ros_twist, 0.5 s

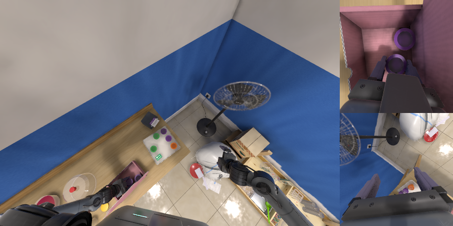R 317 -290 307, 42 0 -91, -91 0 -42, 94. L 36 291 41, 27 -31 -91, -75 -66 0, 54. Base. Head 10 66. Camera 219 10 1046, 40 7 -91, 18 -98 0

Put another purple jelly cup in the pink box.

right_twist: {linear: {x: 0.000, y: 0.000, z: 0.000}, angular: {x: 0.00, y: 0.00, z: 0.00}}
right_gripper: {position: 0.094}
left_twist: {linear: {x: -0.005, y: -0.009, z: -0.006}, angular: {x: 0.00, y: 0.00, z: 0.00}}
left_gripper: {position: 0.069}
cmd_vel: {linear: {x: 0.000, y: 0.000}, angular: {z: 0.000}}
head: {pan: 0.00, tilt: 0.00}
